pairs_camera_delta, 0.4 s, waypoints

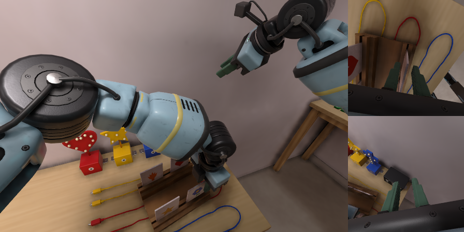R 147 -139 457, -41 21 89, 48 -78 41, 25. L 95 216 491, -2 77 64, 49 57 -66, 25. Base. Camera 1356, 0 -79 -61

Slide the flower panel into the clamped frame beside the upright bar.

R: position x=+0 y=+0 z=+0 | L: position x=+0 y=+4 z=+4 rotation rx=+0.0 ry=+0.0 rz=-0.1 | base forward=+0 left=+0 turn_left=+0.0
